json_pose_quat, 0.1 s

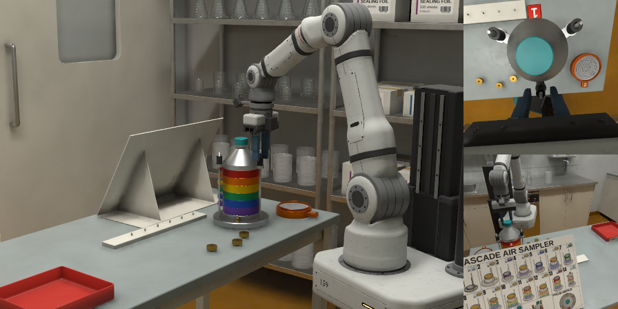R 74 -471 208, 1 0 -100, -93 -37 -1, 33. Base. Camera 1144 1181 621, -50 -84 -20, -86 51 0
{"arm": {"position": [0.074, -0.471, 0.208], "rotation": [0.002, -0.827, 0.562, -0.004], "gripper": 0.033}, "base": [0.000, 0.000, 0.000]}

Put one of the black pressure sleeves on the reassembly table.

{"arm": {"position": [0.074, -0.470, 0.200], "rotation": [0.001, -0.828, 0.561, -0.004], "gripper": 0.030}}
